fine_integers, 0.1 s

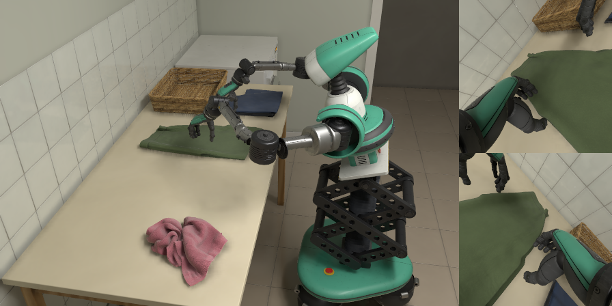R 620 -129 96, -2 3 -100, 93 38 0, 60, tips 15 9 124, 21 84 125, 4 85 125, -13 85 122, -28 87 109. L 645 115 88, 0 -3 -100, -93 37 -1, 60, tips 15 -9 124, 21 -84 125, 4 -85 125, -12 -85 122, -26 -83 111. Base. Camera 20 1738 1046, 26 -82 -52, -96 -28 -4
61960,-12948,9608,-17390,-25803,-227,6018,1508,921,12448,2100,8426,12535,402,8451,12517,-1259,8515,12189,-2769,8702,10925,64450,11479,8769,17533,-25857,440,6010,1524,-934,12397,2106,-8400,12528,427,-8487,12542,-1234,-8504,12163,-2642,-8347,11069,0,0,0

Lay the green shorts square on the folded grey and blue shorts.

63441,-11865,9259,-19260,-24450,-257,6002,1473,920,12480,2094,8404,12527,404,8453,12445,-1261,8497,12188,-2700,8662,10886,65221,11670,8519,19087,-24747,316,6016,1536,-901,12398,2103,-8420,12528,425,-8492,12545,-1236,-8484,12161,-2728,-8704,10955,16,-22,-2
